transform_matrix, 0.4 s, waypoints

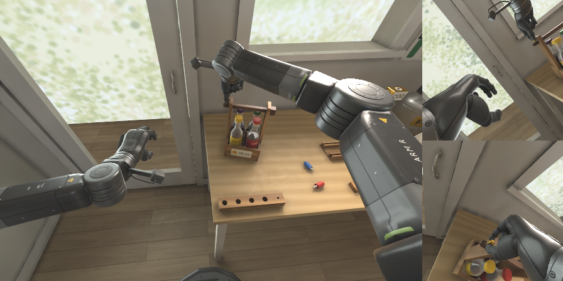R 663 -122 269, 3 -4 -100, 95 -32 4, 2, tips 15 35 124, 16 59 126, 6 44 71, -9 40 62, -21 39 57. L 483 155 220, 58 -8 -81, -80 11 -59, 36, tips 15 -21 124, 24 -72 126, 6 -72 125, -10 -40 66, -21 -39 59. Base. Head -5 46. Camera 74 -6 654, 69 -6 -72, -9 -100 0
right matrix: 0.320 0.947 0.025 0.663 0.947 -0.319 -0.036 -0.122 -0.026 0.035 -0.999 0.269; gripper: 0.002; thumb: 0.015 0.035 0.124; index: 0.016 0.059 0.126; middle: 0.006 0.044 0.071; ring: -0.009 0.040 0.062; little: -0.021 0.039 0.057
left matrix: -0.134 -0.801 0.583 0.483 -0.991 0.106 -0.083 0.155 0.005 -0.589 -0.808 0.220; gripper: 0.036; thumb: 0.015 -0.021 0.124; index: 0.024 -0.072 0.126; middle: 0.006 -0.072 0.125; ring: -0.010 -0.040 0.066; little: -0.021 -0.039 0.059
base: 0.000 0.000 0.000
head: -0.089 0.802

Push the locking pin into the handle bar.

right matrix: 0.322 0.946 0.025 0.664 0.946 -0.321 -0.034 -0.123 -0.024 0.035 -0.999 0.260; gripper: 0.000; thumb: 0.015 0.037 0.124; index: 0.016 0.056 0.125; middle: 0.006 0.044 0.070; ring: -0.010 0.040 0.062
left matrix: -0.134 -0.802 0.583 0.482 -0.991 0.106 -0.083 0.155 0.005 -0.589 -0.808 0.220; thumb: 0.015 -0.020 0.124
